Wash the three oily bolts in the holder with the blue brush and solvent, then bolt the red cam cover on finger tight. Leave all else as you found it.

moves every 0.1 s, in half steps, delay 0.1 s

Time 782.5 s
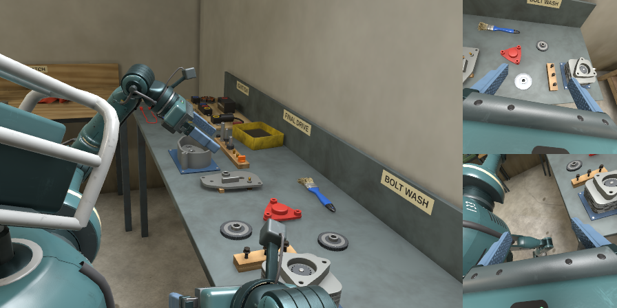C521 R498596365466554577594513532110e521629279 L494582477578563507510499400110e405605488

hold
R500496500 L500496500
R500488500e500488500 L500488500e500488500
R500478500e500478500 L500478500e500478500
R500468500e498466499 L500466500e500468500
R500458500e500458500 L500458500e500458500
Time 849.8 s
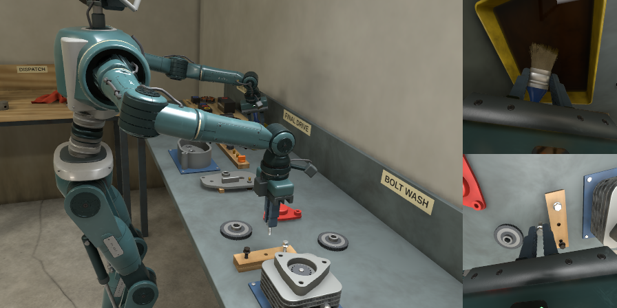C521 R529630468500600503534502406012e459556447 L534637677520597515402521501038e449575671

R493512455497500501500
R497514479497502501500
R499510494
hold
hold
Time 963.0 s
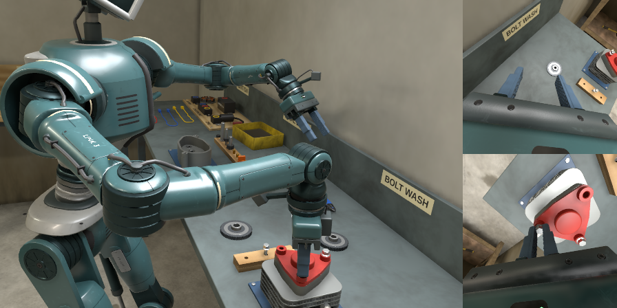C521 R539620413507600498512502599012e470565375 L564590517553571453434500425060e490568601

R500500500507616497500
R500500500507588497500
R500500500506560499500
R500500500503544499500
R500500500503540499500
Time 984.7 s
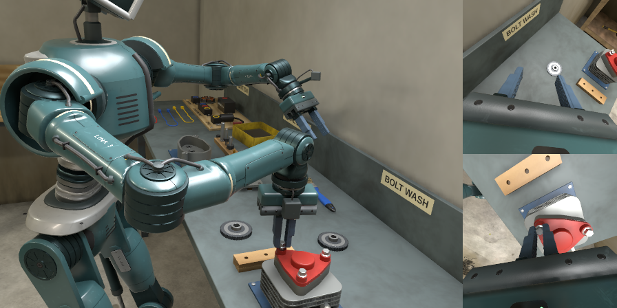C521 R531620434501600501600499503012e476567381 L563590517553571453434500425060e490567601

R500504496499598502500
R500504496499600502500
R500504496499600502500
R500504496498600503500
R500504496498598503500
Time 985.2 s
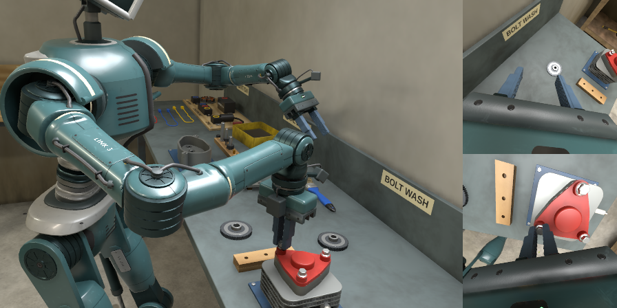C521 R531620434501600501566500425012e476569381 L563590517553571453434500425060e490567601

R500502496499600502500
R500502496497600501500
R500504496497600501500
R500504496499600502500
R500504496499600502500
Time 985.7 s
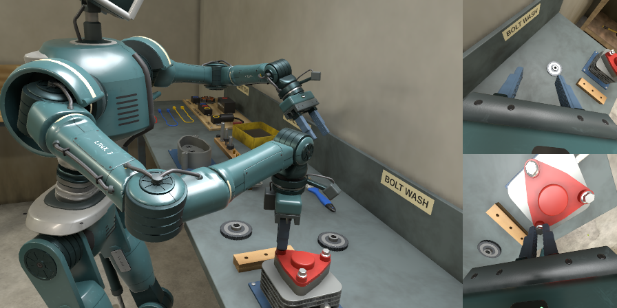C521 R531620434501600501484501401012e475572382 L563590517553571453434500425060e490567601

R500502496499600502500
R500502496497600501500
R500504496496598502500
R500504496498598503500
R500502496499600502500
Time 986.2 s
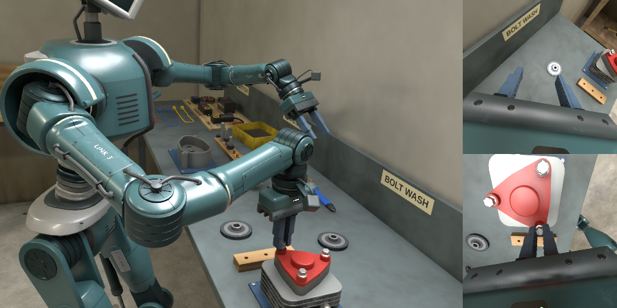C521 R532620434501600500414501450012e475574383 L563590517553571453434500425060e490567601

R500502496499600502500
R500504496499600502500
R500504496497572501500
R500504496497534501500
hold
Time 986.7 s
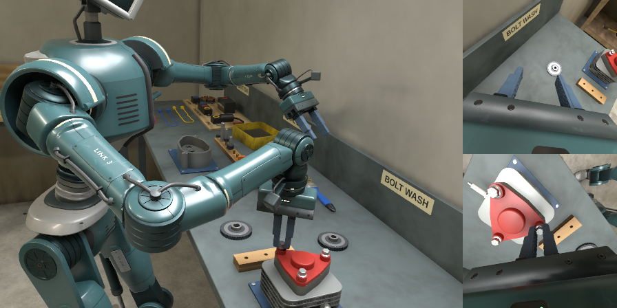C521 R532620434501600501403501525012e475577384 L563590517553571453434500425060e490567601

hold
R500500500500500500500
hold
hold
hold
R499502497500452500512
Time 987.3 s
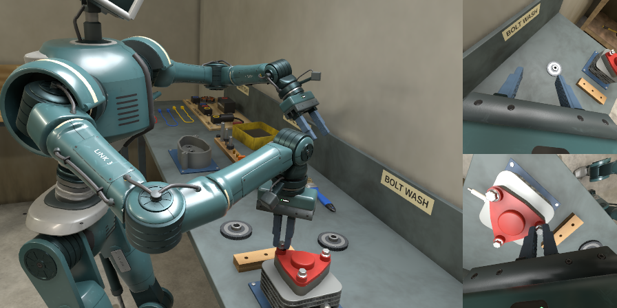C521 R532620434501600501405501531012e475577384 L564590517553571453434500425060e490567601

R500502496500404500500
R502502497500382500500
R500502500500380500500
R500500500501378498500
R500498500501380498500
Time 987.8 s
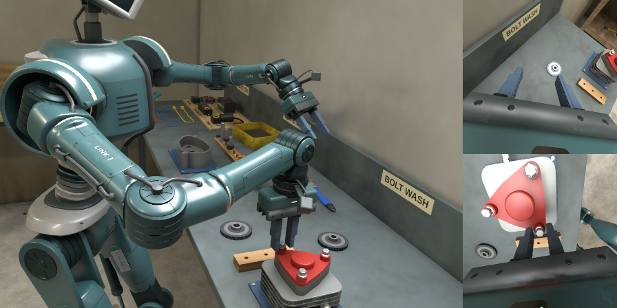C521 R531620433500600500415500448024e475575383 L564590517553571453434500425060e490567601

R500498500501380498500
R500500500501378498500
R500500500503380499500
R499500502500380500500
R500498500501378498500
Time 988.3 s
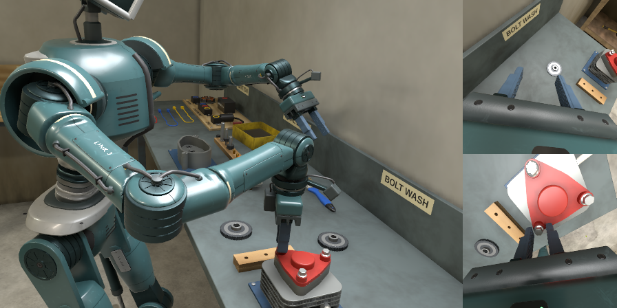C521 R531620433500600500507500400024e475572382 L564590517553571453434500425060e490567601

R502498501501378498500
R500500500501380498500
R500500500500378500500
R500500500500380500500
R500498500501378498500
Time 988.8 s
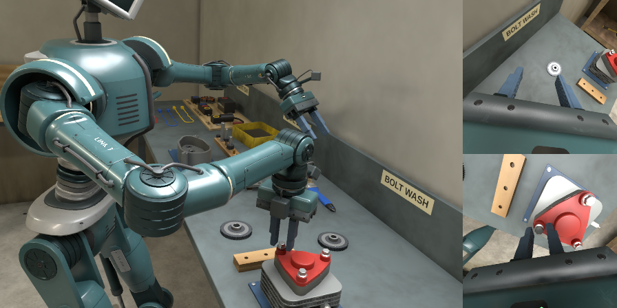C521 R532620433500600500592499460024e476569381 L564590517553571453434500425060e490567601

R500500500503378499500
R500500500500380500500
R502498501501378498500
R500498500501378498500
R498500499500380500500
